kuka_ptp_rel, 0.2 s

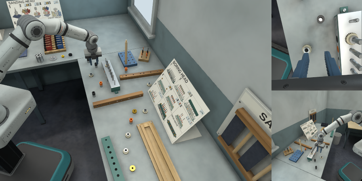R joints -62 54 73 8 50 116, 361 608 112, -6 10 -99, 86 51 0, 32. Torso joints 552. Base. Camera 873 -393 1019, -13 67 -73, 97 24 4

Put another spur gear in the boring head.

PTP_REL {A1 -2.01, A2 0.71, A3 3.96, A4 -4.86, A5 -2.97, A6 5.50}
